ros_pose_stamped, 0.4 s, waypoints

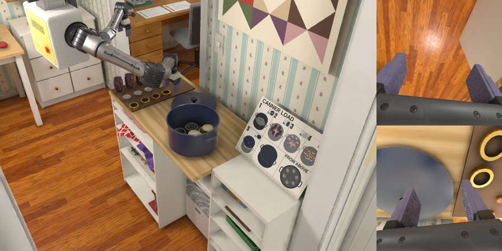R 448 -373 965, 1 0 -100, -13 99 0, 65. L 595 338 1024, 0 0 -100, 0 -100 0, 94. Base. Camera -654 -1792 2083, 52 60 -62, 76 -66 0
right_pose: {position: {x: 0.4478, y: -0.3734, z: 0.9652}, orientation: {x: -0.065, y: 0.998, z: 0.000, w: 0.003}}
right_gripper: {position: 0.0648}
left_pose: {position: {x: 0.5953, y: 0.3382, z: 1.0239}, orientation: {x: -1.000, y: 0.000, z: 0.000, w: 0.000}}
left_gripper: {position: 0.0940}
base: {forward: 0.0000, left: 0.0000, turn_left: 0.000}

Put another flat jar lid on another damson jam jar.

right_pose: {position: {x: 0.4786, y: -0.2430, z: 0.9215}, orientation: {x: -0.301, y: 0.953, z: 0.000, w: 0.000}}
left_pose: {position: {x: 0.5954, y: 0.3384, z: 1.0241}, orientation: {x: -1.000, y: 0.000, z: 0.000, w: 0.000}}
base: {forward: 0.0000, left: 0.0001, turn_left: 0.000}
